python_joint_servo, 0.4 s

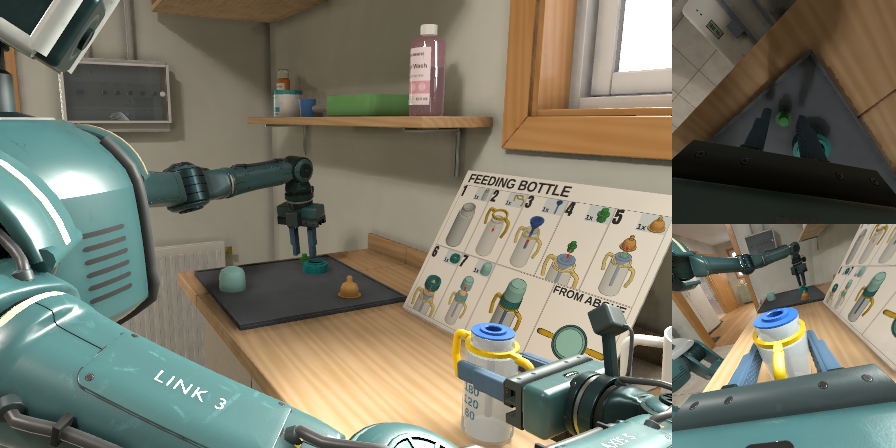R joints 66 26 -73 50 -25 84 -99, 533 -52 965, -30 95 -9, 95 30 1, 59. L joints 67 69 -51 42 69 -87 20, 441 702 921, 10 11 -99, 77 -64 1, 36. Torso joints 372. Base. Camera 230 -571 1244, 22 96 -19, 97 -22 0
right.servo_j([1.154, 0.452, -1.267, 0.881, -0.435, 1.463, -1.721])
right.gripper.move(0.059)
left.servo_j([1.166, 1.197, -0.894, 0.727, 1.212, -1.517, 0.348])
left.gripper.move(0.036)
torso.move(0.372)
base.move(0.000, 0.000, 0.000)

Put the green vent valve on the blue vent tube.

right.gripper.move(0.046)
left.servo_j([1.160, 1.196, -0.893, 0.725, 1.213, -1.512, 0.346])
left.gripper.move(0.008)
